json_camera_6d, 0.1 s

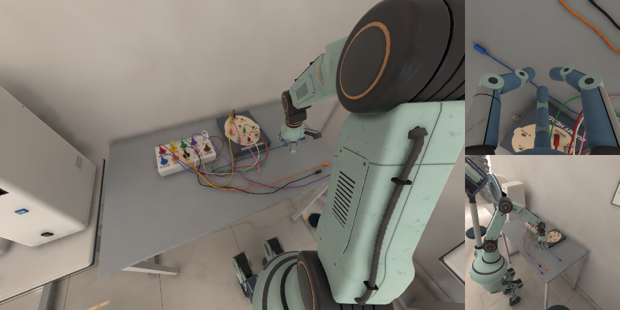R 257 -41 708, 23 52 82, -88 48 -6, 24, tips 0 -20 147, 17 10 147, -17 10 147. Base. Head -22 52. Camera 629, 0 -62 -79
{"arm": {"position": [0.257, -0.041, 0.708], "rotation": [0.424, 0.705, -0.568, -0.876, 0.479, -0.059], "gripper": 0.024, "thumb": [0.000, -0.020, 0.147], "index": [0.017, 0.010, 0.147], "middle": [-0.017, 0.010, 0.147]}, "base": [0.000, 0.000, 0.000], "head": [-0.382, 0.908]}

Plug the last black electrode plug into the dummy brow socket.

{"arm": {"position": [0.280, -0.018, 0.698], "rotation": [0.409, 0.710, -0.572, -0.838, 0.541, 0.072], "gripper": 0.024, "thumb": [0.000, -0.020, 0.147], "index": [0.017, 0.010, 0.147], "middle": [-0.017, 0.009, 0.147]}, "base": [0.000, 0.000, 0.000], "head": [-0.382, 0.908]}
